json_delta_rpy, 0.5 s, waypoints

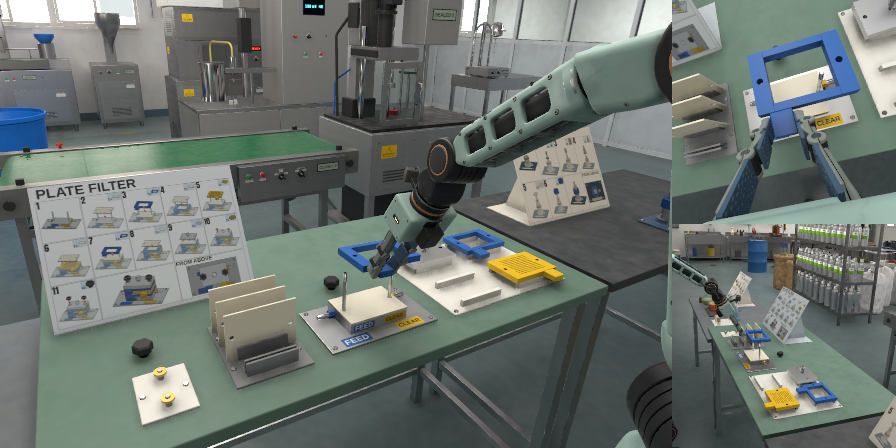R 546 -20 161, 52 -2 -85, -9 -99 -4, 31. Base. Camera -54 510 577, 76 -52 -39, -56 -83 2

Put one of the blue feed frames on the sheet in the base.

{"arm": {"position": {"x": 3.4, "y": 19.4, "z": -4.0}, "rotation": {"roll": -0.2, "pitch": -0.1, "yaw": 0.0}, "grip": 0.00}, "base": {"forward": 0.1, "left": 0.4, "turn_left": 0.0}}
